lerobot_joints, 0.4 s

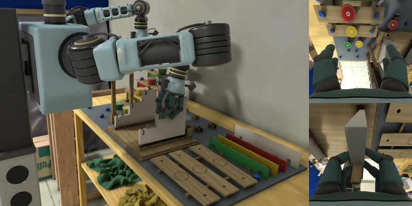R joints 104 43 -108 112 -69 82 -24, 376 -128 136, -24 5 -97, -3 -100 -4, 4, tips 19 -10 130, 19 11 131, -19 10 131, -19 -11 131. L joints 111 51 -95 97 -75 100 -43, 479 231 269, 0 0 -100, 0 -100 0, 112, tips 19 66 131, 19 -66 131, -19 -66 131, -19 66 131. Torso joints 674. Base. Camera -164 -862 477, 53 79 -31, 84 -55 3
{"right_j1.pos": 104.4, "right_j2.pos": 42.9, "right_j3.pos": -108.1, "right_j4.pos": 112.5, "right_j5.pos": -69.2, "right_j6.pos": 81.7, "right_j7.pos": -23.8, "right_grip.pos": 4, "right_thumb_x.pos": 18.7, "right_thumb_y.pos": -9.8, "right_thumb_z.pos": 129.9, "right_index_x.pos": 18.6, "right_index_y.pos": 10.9, "right_index_z.pos": 130.7, "right_middle_x.pos": -18.6, "right_middle_y.pos": 10.0, "right_middle_z.pos": 130.7, "right_ring_x.pos": -18.6, "right_ring_y.pos": -10.7, "right_ring_z.pos": 130.5, "left_j1.pos": 111.1, "left_j2.pos": 50.8, "left_j3.pos": -94.5, "left_j4.pos": 97.0, "left_j5.pos": -75.2, "left_j6.pos": 100.1, "left_j7.pos": -43.0, "left_grip.pos": 100, "left_thumb_x.pos": 18.6, "left_thumb_y.pos": 66.1, "left_thumb_z.pos": 131.0, "left_index_x.pos": 18.6, "left_index_y.pos": -66.1, "left_index_z.pos": 131.0, "left_middle_x.pos": -18.6, "left_middle_y.pos": -66.1, "left_middle_z.pos": 131.0, "left_ring_x.pos": -18.6, "left_ring_y.pos": 66.1, "left_ring_z.pos": 131.0, "t1.pos": 674.2, "forward.pos": 0.0, "left.pos": 0.0, "turn_left.pos": 0.0}

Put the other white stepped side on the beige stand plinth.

{"right_j1.pos": 102.8, "right_j2.pos": 42.2, "right_j3.pos": -108.5, "right_j4.pos": 111.6, "right_j5.pos": -70.4, "right_j6.pos": 80.5, "right_j7.pos": -25.8, "right_grip.pos": 0, "right_thumb_x.pos": 18.7, "right_thumb_y.pos": 15.3, "right_thumb_z.pos": 114.8, "right_index_x.pos": 18.6, "right_index_y.pos": -29.1, "right_index_z.pos": 99.6, "right_middle_x.pos": -18.6, "right_middle_y.pos": -29.0, "right_middle_z.pos": 98.8, "right_ring_x.pos": -18.6, "right_ring_y.pos": 27.2, "right_ring_z.pos": 101.6, "left_j1.pos": 111.1, "left_j2.pos": 50.8, "left_j3.pos": -94.5, "left_j4.pos": 97.1, "left_j5.pos": -75.2, "left_j6.pos": 100.1, "left_j7.pos": -42.9, "left_grip.pos": 100, "left_thumb_x.pos": 18.6, "left_thumb_y.pos": 66.1, "left_thumb_z.pos": 131.0, "left_index_x.pos": 18.6, "left_index_y.pos": -66.1, "left_index_z.pos": 131.0, "left_middle_x.pos": -18.6, "left_middle_y.pos": -66.1, "left_middle_z.pos": 131.0, "left_ring_x.pos": -18.6, "left_ring_y.pos": 66.1, "left_ring_z.pos": 131.0, "t1.pos": 674.2, "forward.pos": 0.1, "left.pos": 0.0, "turn_left.pos": 0.0}
